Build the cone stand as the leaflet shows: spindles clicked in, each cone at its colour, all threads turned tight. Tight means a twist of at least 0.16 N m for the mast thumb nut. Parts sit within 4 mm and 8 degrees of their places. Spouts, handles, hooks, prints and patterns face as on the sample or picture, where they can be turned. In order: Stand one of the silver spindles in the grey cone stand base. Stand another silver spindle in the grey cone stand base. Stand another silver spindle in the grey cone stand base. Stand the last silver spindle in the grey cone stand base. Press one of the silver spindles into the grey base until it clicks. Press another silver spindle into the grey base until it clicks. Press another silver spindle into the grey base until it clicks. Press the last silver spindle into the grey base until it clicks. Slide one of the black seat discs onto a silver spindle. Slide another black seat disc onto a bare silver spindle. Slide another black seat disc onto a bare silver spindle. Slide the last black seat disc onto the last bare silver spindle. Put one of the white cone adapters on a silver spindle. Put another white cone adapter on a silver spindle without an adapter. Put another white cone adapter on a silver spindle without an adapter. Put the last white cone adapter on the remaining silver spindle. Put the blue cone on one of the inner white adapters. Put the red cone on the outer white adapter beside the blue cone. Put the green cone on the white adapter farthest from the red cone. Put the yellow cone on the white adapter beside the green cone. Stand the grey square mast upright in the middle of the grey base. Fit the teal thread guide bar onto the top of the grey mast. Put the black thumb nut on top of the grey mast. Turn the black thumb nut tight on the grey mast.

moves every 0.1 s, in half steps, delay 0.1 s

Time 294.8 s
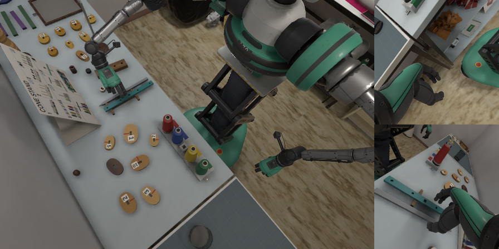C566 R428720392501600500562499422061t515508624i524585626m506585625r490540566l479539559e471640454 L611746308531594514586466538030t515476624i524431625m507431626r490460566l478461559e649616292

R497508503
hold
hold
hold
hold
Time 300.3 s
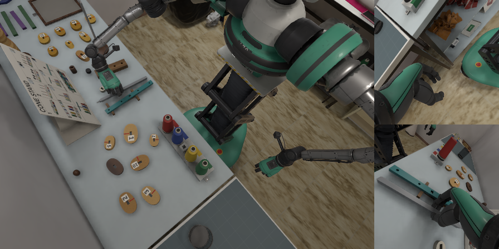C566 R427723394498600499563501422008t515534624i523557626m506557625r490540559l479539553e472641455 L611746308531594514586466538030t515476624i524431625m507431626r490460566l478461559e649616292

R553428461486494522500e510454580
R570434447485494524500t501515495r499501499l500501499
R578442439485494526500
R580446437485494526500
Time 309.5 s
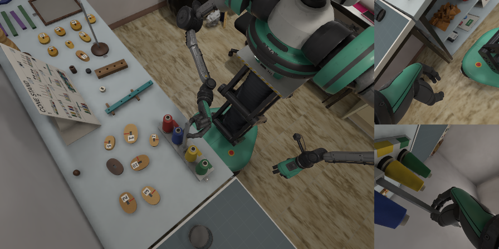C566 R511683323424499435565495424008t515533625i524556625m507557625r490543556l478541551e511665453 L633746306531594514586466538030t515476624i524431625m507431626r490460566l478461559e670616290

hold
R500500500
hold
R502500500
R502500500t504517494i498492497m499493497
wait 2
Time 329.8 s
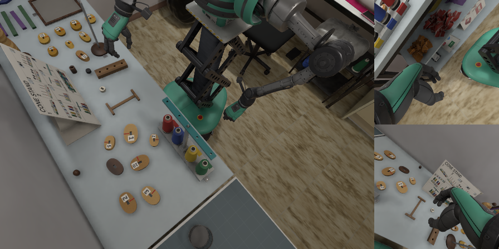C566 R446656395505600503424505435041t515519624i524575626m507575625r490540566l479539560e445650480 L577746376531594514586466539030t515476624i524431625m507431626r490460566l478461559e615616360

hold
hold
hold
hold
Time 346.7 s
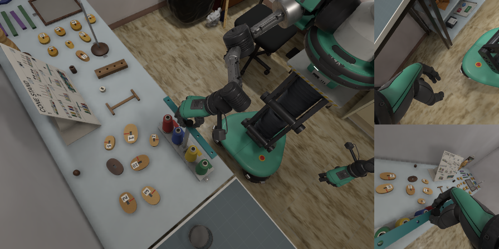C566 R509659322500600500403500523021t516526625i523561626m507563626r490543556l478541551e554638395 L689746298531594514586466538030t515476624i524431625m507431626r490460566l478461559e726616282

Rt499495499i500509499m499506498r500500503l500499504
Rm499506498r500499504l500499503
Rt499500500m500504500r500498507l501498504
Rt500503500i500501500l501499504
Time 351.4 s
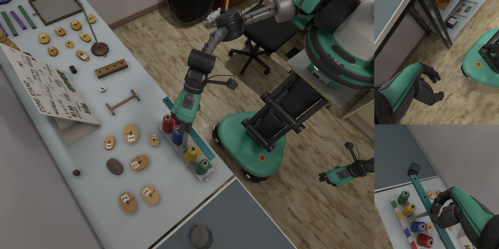C566 R509660322500600500447500415017t514532623i524563625m506563624r490540564l479539557e548641417 L689746298531594514586466538030t515476624i524431625m507431626r490460566l478461559e726616282

R500500498502618502500t504529488r500500497
R500500500502618500500t504526490i497484495m499486495l500500498
R500500500502618500500t503523492i498487496m500488496r500500497l500500498e521482411
R502500500502612502500t503519493i499489497m500491497l500500498
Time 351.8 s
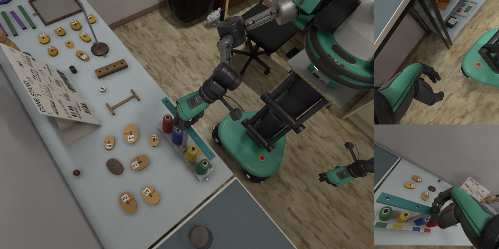C566 R509660322500600499402500480016t515531624i524563625m505563624r490540560l479540554e551640404 L689746298531594514586466538030t515476624i524431625m507431626r490460566l478461559e726616282

R502498500502574502500t503515495i499491497m500493497r500501497l500501498
Rt502512497i499493498m500495498l500501498
R501500504t502507498i498495499m500497499
Rt501506499i499496499m501498499r499501499l500501499
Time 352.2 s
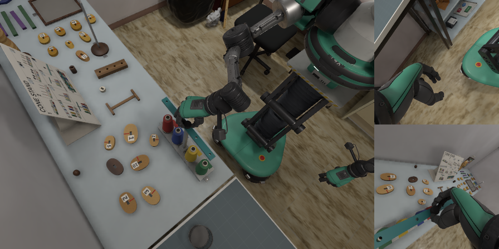C566 R509660322499600499403499523018t515530624i524563625m506563625r491541557l479541552e553638396 L689746298531594514586466538030t515476624i524431625m507431626r490460566l478461559e726616282

hold
Rt501508498i499495499m500497499r499501499
Rt501510497i499495498r500501499
R500500500502498500500t501505499i499497499m500498499
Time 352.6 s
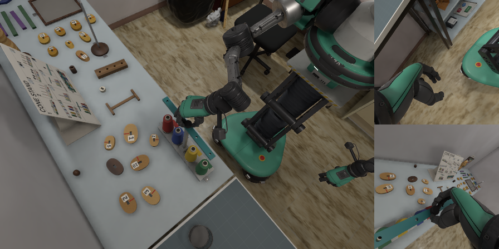C566 R509660322499600500403500522019t515530624i524564626m506564625r490542557l478541551e553638396 L689746298531594514586466538030t515476624i524431625m507431626r490460566l478461559e726616282

R500500500500492500500t500499500i501500500m501500500r500499500
R498500500500480500500t500498500i500501500m500501500r500499501
R498500500500466498500t500498500i500502500m500502500
R498500500500442498500t500498500i500502500m500503500
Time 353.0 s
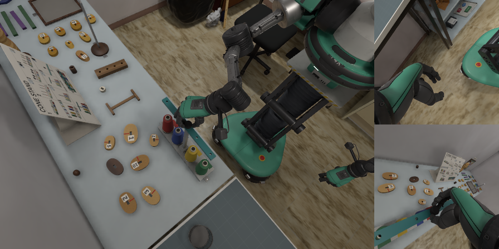C566 R509660322499600500401499513021t515528624i524565625m506564625r490541557l478541551e552639399 L689746298531594514586466538030t515476624i524431625m507431626r490460566l478461559e726616282

R500502500500412498500t500497500i500503500m500503500
R498500500498392500500t500496500i500505500m500505500r500500502l500499503e478508585
R498500502498386498500r500501504
R500498502498386498500r500499505l501497504
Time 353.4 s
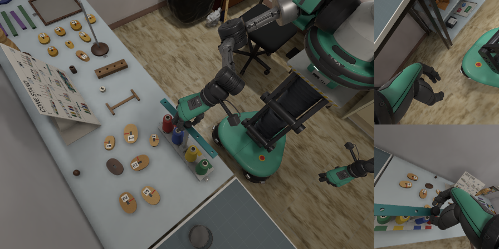C566 R509660322500600501411500454029t515525624i524569625m506569625r490541558l478541553e548641413 L689746298531594514586466538030t515476624i524431625m507431626r490460566l478461559e727616282

R502500500498384498500l501499504
R500498498498384498500r500500502l500500503
R498498498498384498500r500500502l500500503
R498496498498384498500r500500502
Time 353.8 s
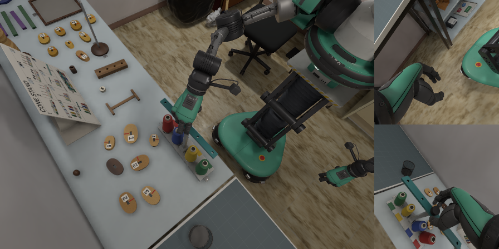C566 R509660322500600501471501404032t515523624i524571625m506571625r490541563l478539557e547638416 L689746298531594514586466539030t515476624i524431625m507431626r490460566l478461559e727616282

R500498498498384498500r500500502l500500502
R500496498496408499500r500500502l501500501
R502498498496450499500
hold
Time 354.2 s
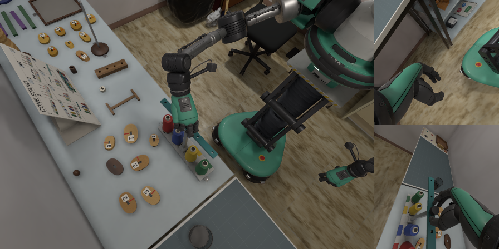C566 R509660322500600500539499408032t515523624i524571625m506571625r490541565l479539559e547631404 L689746298531594514586466538030t515476624i524431625m507431626r490460566l478461559e727616282

hold
hold
hold
hold
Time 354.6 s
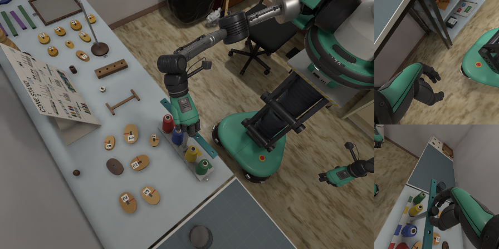C566 R509660322500600499541499409032t515523624i524571625m506571625r490540566l479539559e547631404 L689746298531594514586466538030t515476624i524431625m507431626r490460566l478461559e727616282

R500500500502506502500t500504500i499495500m500496500
R500500502502514502500
R500498502500524500500t500504500i500495500m500496500
R500498502500538500500t500504500i500495500m500496500
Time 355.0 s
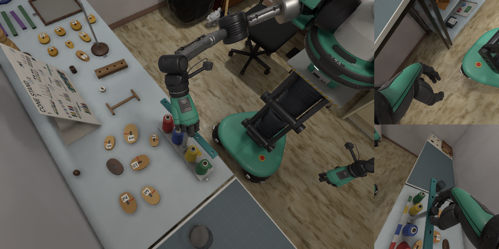C566 R509660322500600500536500407025t515527624i523567625m506567625r490540566l479539559e547632406 L689746298531594514586466538030t515476624i524431625m507431626r490460566l478461559e727616282

R500500502500570500500m500496500
R500502502500598500500t501506498i499496499m500498499
R502502502500614500500t503522492i498489496m500492496r500500498l500500498
R502500502500616500500t505535485i497483493m499486493r500500497
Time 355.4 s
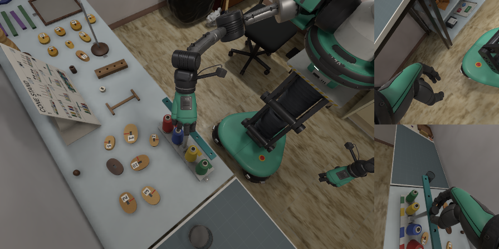C566 R509660322500600500484500401020t514529624i524564626m506564624r490540566l479539559e547639417 L689746298531594514586466538030t515476624i524431625m507431626r490460566l478461559e727616282

R502500500500618500500t505531486m499487494l501500497
R500498498500618500500t506531487i497481493m499487495r500500497
R502498498502618500500t506529488r500500497l501501497e507494443
R500498500502618502500t505526490i498482494m500489496
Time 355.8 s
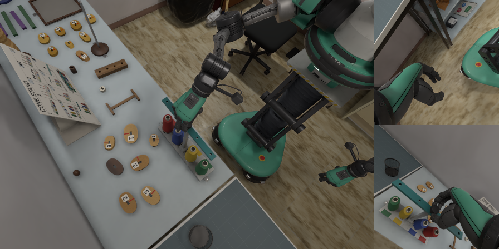C566 R509660322500600499418500443016t514532623i523565625m505562624r490540562l479539556e548641413 L689746298531594514586466539030t515476624i524431625m507431626r490460566l478461559e727616282

R500498500502618502500t505524491i499485495m500491496r500500497l500500498
R502498500502610502500t504520493i499487496m501494497l500500498
R504498499502574500500t504516495i498489497m500495498r500501497l500500498
Rt504513496i498490497m500497499l500501498
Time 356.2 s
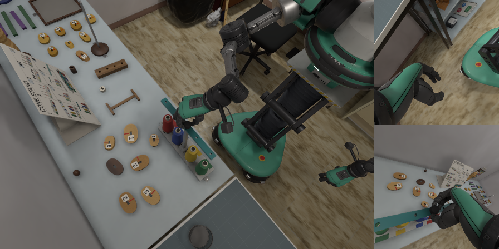C566 R509660322499600499401499516016t514531623i525564625m506562624r490540559l479540553e553638397 L689746298531594514586466538030t515476624i524431625m507431626r490460566l478461559e726616282

Rt504509498i498492498m500498500
R498498502502500500500t503507499m500499500r499501498l500501499
Rt503508498l500501499
R500498500t503509498r499501499
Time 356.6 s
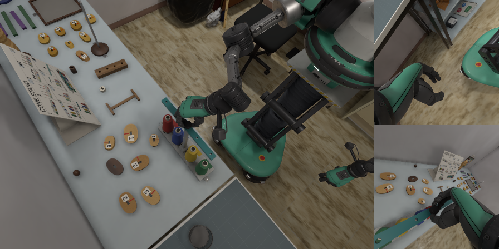C566 R509660322500600500403500523018t515530624i524564626m506562624r490542557l479541552e553637396 L689746298531594514586466538030t515476624i524431625m507431626r490460566l478461559e726616282

Rr500502499
hold
R500496502r500501500
hold
